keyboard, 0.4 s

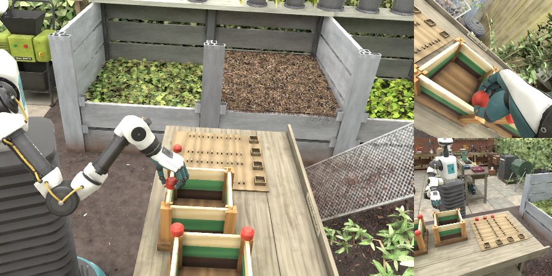R -72 795 995, 0 100 0, 100 0 1, 32, tips 15 22 124, 21 70 126, 3 70 126, -12 63 122, -27 65 109. Base. Camera 1045, 3 53 85, 100 -5 0

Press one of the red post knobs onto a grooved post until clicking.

> a1 x15 B -15 -27 -1.7
